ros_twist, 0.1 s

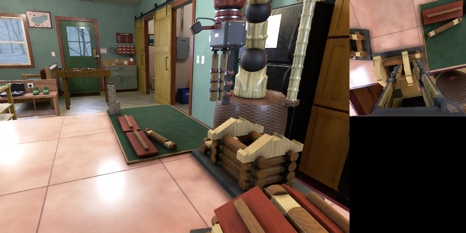R 606 212 221, 0 1 -100, -49 -87 0, 35. Camera 1075 524 331, -66 -69 -30, -73 68 1

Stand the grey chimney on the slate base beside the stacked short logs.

twist: {linear: {x: -0.003, y: -0.239, z: 0.021}, angular: {x: -0.01, y: 0.02, z: -0.22}}
gripper: {position: 0.035}
